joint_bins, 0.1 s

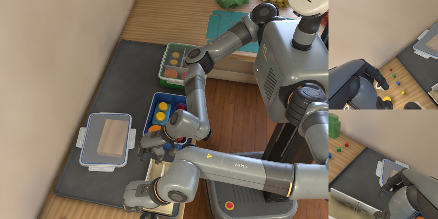R joints 66 0 -66 80 26 -98 106, 547 196 116, 1 16 -99, 93 -37 -5, 15, tips 17 25 124, 25 69 125, 6 44 75, -13 40 66. L joints 99 105 -98 108 103 -48 6, 581 419 265, 0 1 -100, -97 26 0, 10, tips 17 -28 123, 25 -65 125, 6 -44 75, -13 -40 67. Torso joints 623. Camera 549 785 1126, -5 -63 -78, -100 7 0

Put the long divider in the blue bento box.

141 116 122 103 142 130 150 27 128 128 128 128 128 128 128 128 128 128 128 128 128 128 128 128 128 128 128 27 128 128 128 128 128 128 128 128 128 128 128 128 128
